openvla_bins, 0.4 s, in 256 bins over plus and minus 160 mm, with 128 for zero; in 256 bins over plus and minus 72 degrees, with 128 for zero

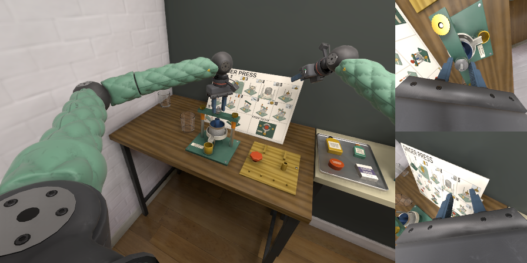R 465 -244 837, -18 4 98, 97 -15 19, 39. L 98 -104 849, 1 81 58, -91 24 -33, 38. Base. Head 41 35. Camera 610, 0 -81 -58

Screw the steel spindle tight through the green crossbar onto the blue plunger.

128 128 128 128 128 128 91 128 128 128 127 59 79 89 128 128 128 128 128
